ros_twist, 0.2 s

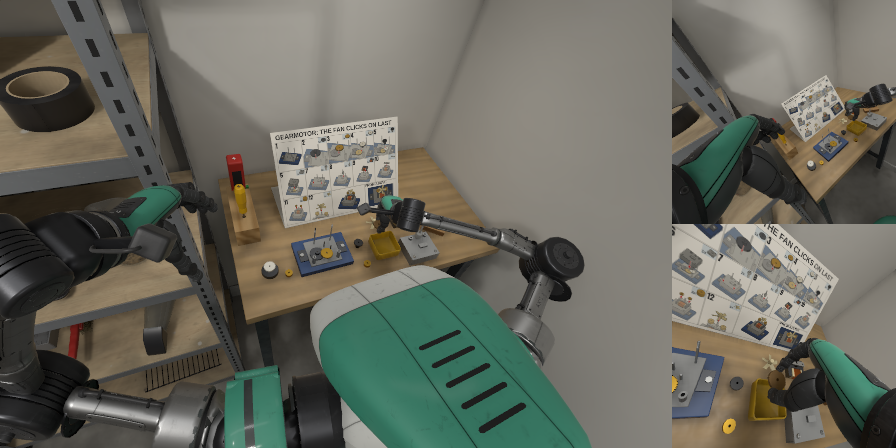R 508 -164 138, 10 1 -100, 96 -26 9, 54, tips 20 26 126, 23 68 128, 4 123 122, -14 121 116, -33 115 95. L 276 253 458, 14 -36 -92, -96 17 -21, 90, tips 15 6 124, 21 -99 125, 4 -100 125, -12 -100 122, -28 -100 105. Base. Camera -24 163 850, 60 -21 -77, -21 -97 11

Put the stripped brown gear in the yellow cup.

right_twist: {linear: {x: -0.009, y: -0.136, z: -0.083}, angular: {x: 0.00, y: -0.13, z: -0.40}}
right_gripper: {position: 0.039}
right_thumb: {thumb_x: 0.000, thumb_y: 0.000, thumb_z: 0.000}
right_index: {index_x: 0.000, index_y: 0.000, index_z: 0.000}
right_middle: {middle_x: 0.000, middle_y: 0.000, middle_z: 0.000}
right_ring: {ring_x: 0.000, ring_y: 0.000, ring_z: 0.000}
right_little: {little_x: 0.000, little_y: 0.000, little_z: 0.000}
left_twist: {linear: {x: 0.000, y: 0.000, z: 0.000}, angular: {x: 0.00, y: 0.00, z: 0.00}}
left_gripper: {position: 0.090}
left_thumb: {thumb_x: 0.000, thumb_y: 0.000, thumb_z: 0.000}
left_index: {index_x: 0.000, index_y: 0.000, index_z: 0.000}
left_middle: {middle_x: 0.000, middle_y: 0.000, middle_z: 0.000}
left_ring: {ring_x: 0.000, ring_y: 0.000, ring_z: 0.000}
left_little: {little_x: 0.000, little_y: 0.000, little_z: 0.000}
cmd_vel: {linear: {x: 0.000, y: 0.000}, angular: {z: 0.00}}
